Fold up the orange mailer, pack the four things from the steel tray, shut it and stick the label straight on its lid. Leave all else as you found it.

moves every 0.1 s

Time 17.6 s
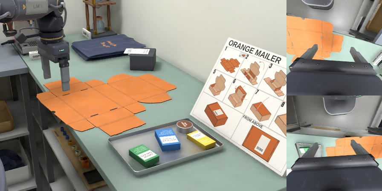C524 R434609511500600500438500578110e414538436 L403606610500600500438500578110e338544565

R499499499 L499499499
R499497499 L499496499
R499490499e500491501 L500489499e501491500
R500482499e500482501 L500481499e501482500
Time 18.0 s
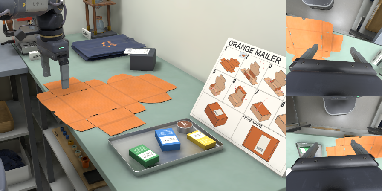C524 R434606511500600500438500578110e414537436 L403602610500600500438500578110e338543565

R500475500e500477500 L499476499e500478500
R499474500e500479500 L499475499e500479500
R499476499e501479500 L500476499e501480500
R499481499e501479501 L500480499e501480501
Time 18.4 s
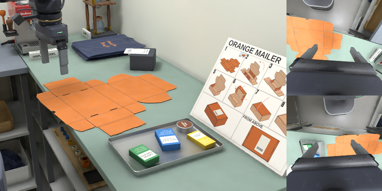C524 R434595511500600500438500578110e414527436 L403592610500600500438500578110e338534565

R499489499e501481502 L499488499e500482501
hold
R500499499
hold
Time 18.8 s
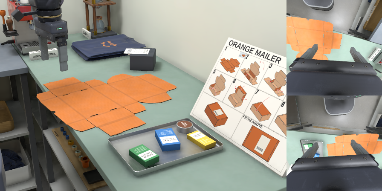C524 R434594511500600500438500578110e414522437 L403591610500600500438500578110e338529565

hold
hold
R520503507501498500460 L511504483500498499460
R542506514501496501460 L523512468499496499460
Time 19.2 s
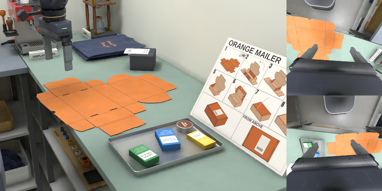C524 R440594513500600501436499577110e415523438 L406592605501600500436501577110e339529565

R552510516501496502460 L528519463498495499460
R550511516502496501500 L525524466498494498500
R548515516502496500460 L521530468498494498500
R546519516502496500460 L518536472498495498460
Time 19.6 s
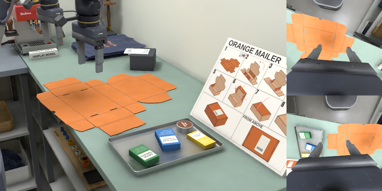C524 R462600521497600502432496573072e425526450 L417604591503600497430504571076e343529563

R545525516502496501471 L516540477498495498467
R542529514502496501500 L513539482499495498500
R539534513502496500500 L507525489
R532533511502496500500 L501507496
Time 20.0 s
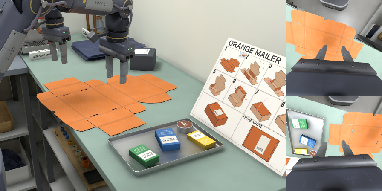C524 R479614527495600504428493569050e436534462 L421617585505600496427506568050e349531564

R519521507
R506507502
hold
hold
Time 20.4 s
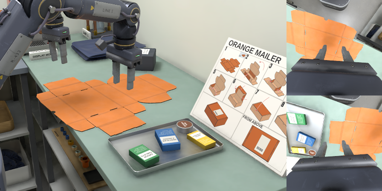C524 R483617528495600505427493568050e440538465 L421617585505600496427506568050e348531564

hold
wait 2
R498498499 L498499499
hold
hold
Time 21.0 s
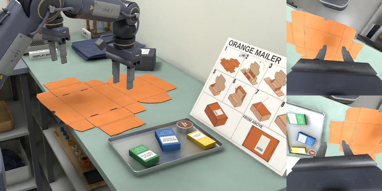C524 R483617528495600505427493568050e440537464 L421617585505600496427506568050e348531564

L500499500
hold
B502502499
L499499499 B507510494
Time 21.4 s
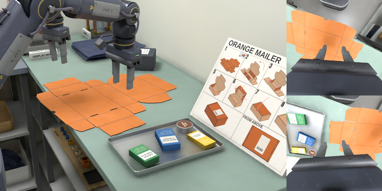C524 R483617528495600505427493568050e440537465 L421617585505600496427506568050e349531564

B516520488
B524530482
B531538478
B535544474
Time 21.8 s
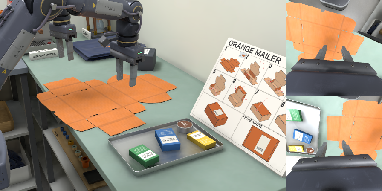C524 R485617536495600505430493571050e440538476 L427617597505600496430506571050e353531579

B538548471
B539549470
B539548471
B535543474
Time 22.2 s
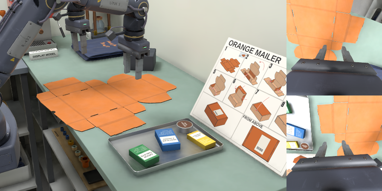C524 R491617551496600506437493577050e440537494 L438617616504600495437506577050e363531605

B530537478
B524530482
B517521487
B508510494
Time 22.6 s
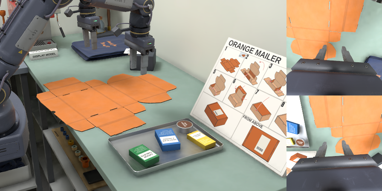C524 R495617560496600506441493581050e441537506 L446617628504600495441507581050e370531621

hold
hold
hold
hold
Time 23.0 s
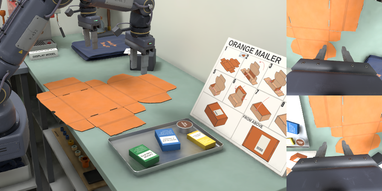C524 R495617560496600506441493581050e441537506 L446617628504600495441506581050e370531622

hold
hold
hold
R498517500 L498517500
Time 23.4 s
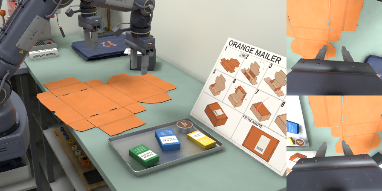C524 R495618560496600506441493581050e441537506 L446617628504600495441507581050e370531622

R497536501 L496536500
R497544501 L495545501
R497543501500499500500 L496543500
R497542501 L496542500
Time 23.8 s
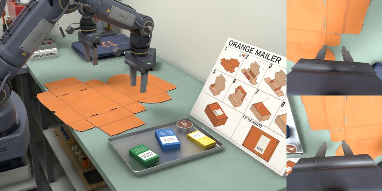C524 R494637561496600505441493580050e445541509 L445636628504600495441506581050e376534624

R497541500 L495542500500499500500
R497538500 L495539500
R497532500 L497531500
R497526500 L497526500
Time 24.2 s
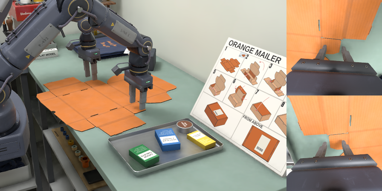C524 R493652561496600506441493580050e450547512 L443652629504600495440506580050e383540626

R498519500 L498519500
R499511500 L498511500
hold
L499503500499500500500
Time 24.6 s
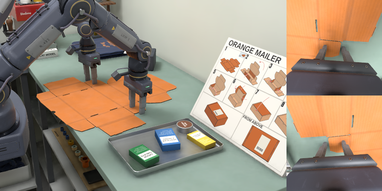C524 R493656561496600505441494580050e452549514 L443656629504600495440506580050e385541627

hold
hold
R496502504 L502502495
R493502508 L505502491
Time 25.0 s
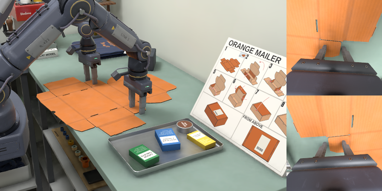C524 R493656562497600505441495580052e451549514 L443656628503600496440505580052e386542627

R493502508 L506501490
L504498492
L503489495
L504479493
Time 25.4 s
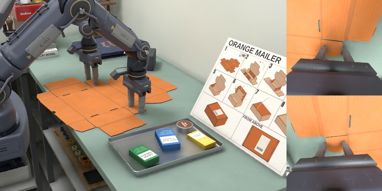C524 R492656563497600504441495581052e451549515 L444653627503600495440505580052e386541626

R496501504 L506473490
L509472486
L513475481
L513480481498500498500
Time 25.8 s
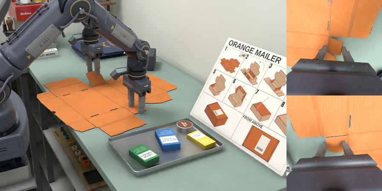C524 R492656563497600504441495581052e451549515 L448642622503600496440505580052e383537622

L500493498492500493500
L486508517485501488500
L483526522480500486500
L488534515481500486500
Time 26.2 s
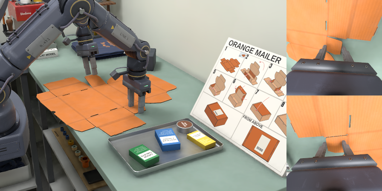C524 R492656563497600504441495580051e451549515 L444649628518595474443532576050e375539633

L497525503487500490500
L505505493
L508490487498500498500
L508482488497500498500
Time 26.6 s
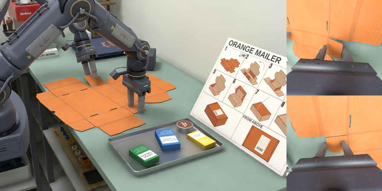C524 R492656563497600505441494580051e451549515 L445650625525591466446542573051e373544641

L507477489498500498500
L509476486
L512480483
L513485481
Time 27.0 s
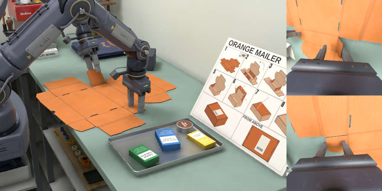C524 R492656563497600505441494580051e451549515 L450641619526590465446544572050e372541637

L515492479
L516498477
L515506479
L512512482
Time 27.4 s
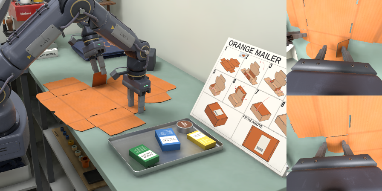C524 R492656563497600505441494580051e451549515 L456642610526590465446544572050e378541633

L510515486
L507516489
L505516491
L503515493
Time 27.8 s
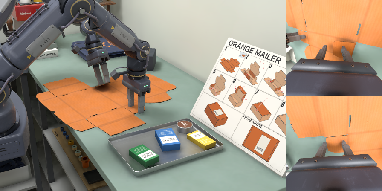C524 R492656563497600505441494580051e451549515 L460649606526590465446544572050e384545633

L502511496
L500508499
R496502504
R494502506
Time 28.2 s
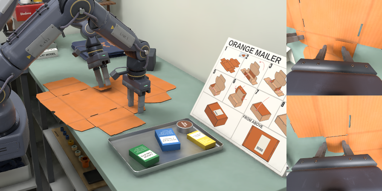C524 R492656563497600505441495580052e451549515 L460651605526590465446543572050e386546633

hold
hold
R495500505
R495498506
R494489506
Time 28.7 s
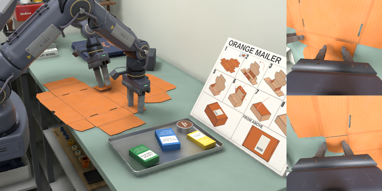C524 R491656564497600504441495580052e451549516 L460651606526590466446543572050e386546632

R493479507
R491473510
R489473514
R485475519
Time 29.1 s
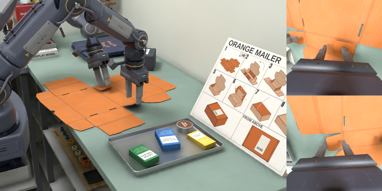C524 R489646566497600504441495580052e447544515 L460651606526590466446543572050e386546632

R485480519503499502500
R498493502509499507500
R513508482515499511500
R517526476519500514500
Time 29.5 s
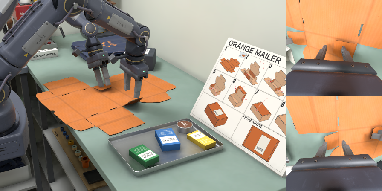C524 R489643566489598515441481579050e449545509 L460651606526590466446543572050e386546632

R510535485519500514500
R501525497513500509500
R494504507505500503500
R490490512503500502500
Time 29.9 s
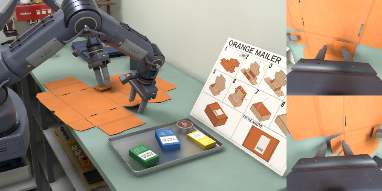C524 R491652564476591533445459573050e458555501 L460651606526590466446543572050e386546632

R492482511503500502500
R492477511
R489476514
R486480517
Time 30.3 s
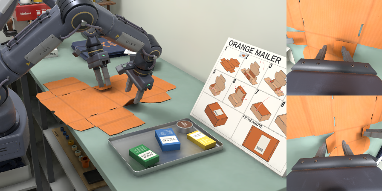C524 R487644569474590535446456572051e455551501 L460651606526590466446543572050e386546632

R484484520
R482492522 L499504498
R483499522
R484506520
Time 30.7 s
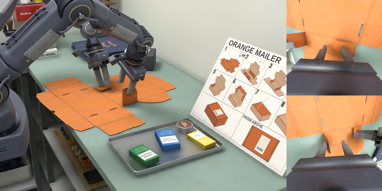C524 R481640578474590535446457572051e452548505 L460651606526590466446543572050e386546632

R486512518
R489516514
R491516510
R493516507
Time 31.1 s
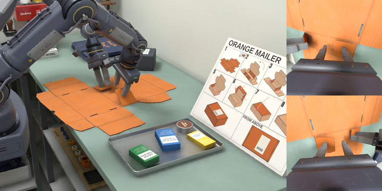C524 R476646584474590535446457572050e453550510 L460651606526590466446543572050e386546632

R495514505
R497508503
hold
R499500500
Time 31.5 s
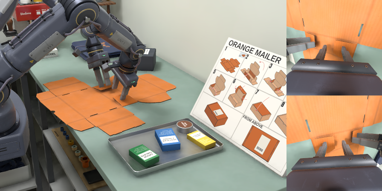C524 R474650586474590535446457572051e454552512 L460651606526590466446543572050e386546632

hold
hold
hold
R500500499
hold
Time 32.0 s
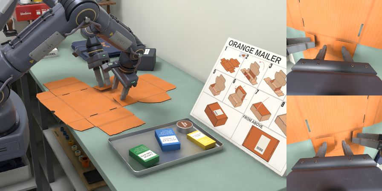C524 R474650586474590535446457572050e454552512 L460651606526590466446543572050e386546632

hold
R508502505500503500500 L510503505499503500500
R517504510500506500500 L520502512499506500500
R520503513500507500500 L525502516499507499500
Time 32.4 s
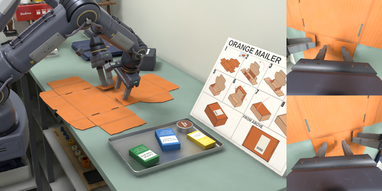C524 R478651588475590536449456574050e455554514 L464651608524590464449543574050e389549633

R520503513500507500500 L525502517499507499500
R520503513501507500500 L525502517500507499500
R518502512501507500500 L523502515500507499500
R510502507 L514502510
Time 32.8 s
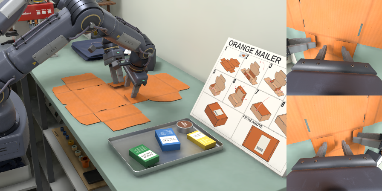C524 R486651593479590538457456579050e457558518 L475650615521590462457543579050e395557635

R504503503
L500502501
L500502500500500500500
hold
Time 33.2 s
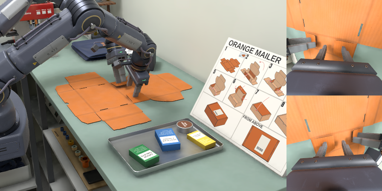C524 R488651594480590539458456580050e457558518 L476650616520590461458544580050e396559635

hold
R502490495 L497490506
R505478489 L494477512
R508472481 L490471519
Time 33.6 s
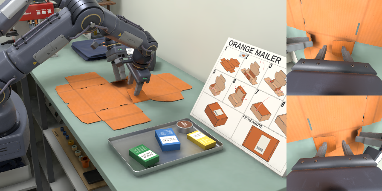C524 R489647592479590539458456580050e456556516 L475647618520590461458543580050e394556636

R507473477500500500500 L485473522
R496473474497500498500 L477474527504500502500
R482474473493500496500 L469474530508500504500e477480501
R469486468492500496500 L459485532509500505500
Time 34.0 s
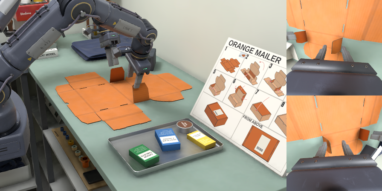C524 R487635581482592534457461582050e450546509 L466635630518593467457538582050e384549637

R463502463492500496500 L452502534510500505500
R462513459492500496500 L448517532510500506500
R464518459491500496500 L448525526510500505500
R466521457491500496500 L448530523510500505500
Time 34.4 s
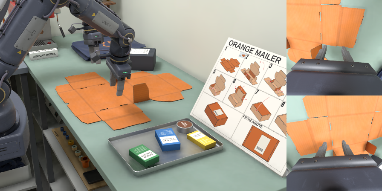C524 R472639564488597523455474586050e439536502 L445641643511597480454522586050e374542638

R467521458492499496500 L452530520510500505500
R466522457492499496500 L464533513509500505500
R468523460492500496500 L480532505507500504500
R478526472493500497500 L493521500
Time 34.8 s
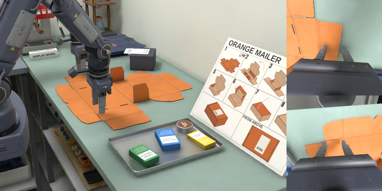C524 R458649547494599512454487588050e432531499 L430654649504600493454508588050e373542638

R488526485494500498500 L499506498
R493518498496500499500 L503502493
R494506506e503504509 L505502488
R495503507e503503504 L506501487
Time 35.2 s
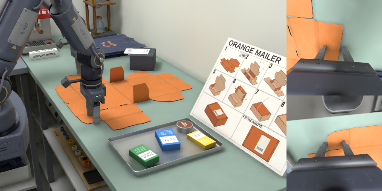C524 R455656544497600505454494588052e433532504 L430656647503600495453506588052e374542636

Re503503501 L504498491
R497502504 L503489494
L503479494
L505472490
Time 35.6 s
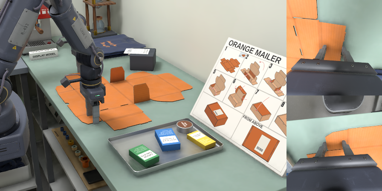C524 R455656544497600504454495589052e433532505 L431652646503600495453506588052e373540635

L507472485
L509474480
L509477478
L500481486
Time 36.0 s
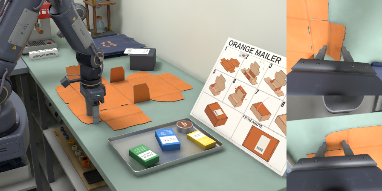C524 R455656544497600504454495589052e433532505 L434641640503600495453506588051e370536630

L486488495499500500500
L475496489
L471505475
L469509467
